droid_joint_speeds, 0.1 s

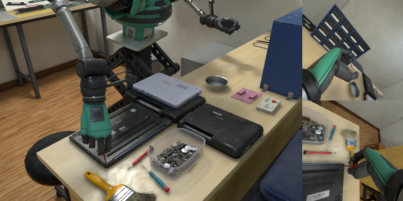R joints 26 111 -57 88 -84 37 -151, 322 -677 86, -26 9 -96, 72 -64 -25, 10, tips 16 33 124, 25 59 126, 6 57 125, -10 44 56, -22 42 50. L joints -66 58 31 138 41 22 95, 363 211 207, 37 -93 -2, -93 -36 -3, 42, tips 15 -18 124, 23 -75 126, 6 -75 125, -10 -40 66, -21 -39 60. Torso joints 228. Base. Camera 764 -1092 584, -47 72 -51, 84 54 -2

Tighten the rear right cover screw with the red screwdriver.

[-0.12, -0.01, 0.10, 0.01, -0.20, 0.07, 0.53, 0.99, 0.000, 0.000, 0.000, 0.000, 0.000, 0.000, 0.000, 0.000, 0.000, 0.000, 0.000, 0.000, 0.000, 0.000, 0.000, 0.01, 0.00, 0.00, 0.00, 0.00, 0.00, 0.00, 0.56, 0.000, 0.000, 0.000, 0.000, 0.000, 0.000, 0.000, 0.000, 0.000, 0.000, 0.000, 0.000, 0.000, 0.000, 0.000, 0.000, 0.000, 0.000, 0.00]
